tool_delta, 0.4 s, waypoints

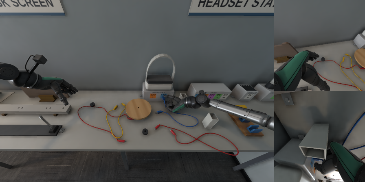R 184 476 465, -76 5 64, -2 99 -10, 11, tips 15 28 124, 15 65 125, 7 44 71, -10 41 65, -22 39 59. L -319 345 355, 49 87 -12, 18 -23 -96, 96, tips 15 12 123, 21 -106 124, 4 -106 125, -13 -107 122, -28 -104 102. Base. Head 0 35. Camera 521, 0 66 75, 100 0 0

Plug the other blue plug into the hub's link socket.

R498473467500499500499t500500500i500501501m500500502r500499501l500500500 L500500500 B500500500
